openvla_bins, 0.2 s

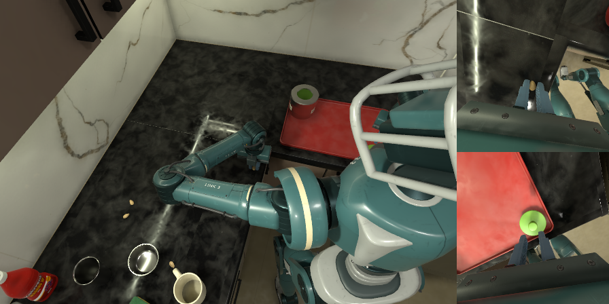R 535 -35 973, 7 53 84, 84 43 -34, 24. L 97 52 1047, 8 54 84, 96 18 -21, 15. Base. Camera 927, -7 -54 -84

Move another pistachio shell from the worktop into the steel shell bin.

128 128 128 128 128 128 55 128 129 126 128 128 128 34 128 128 128
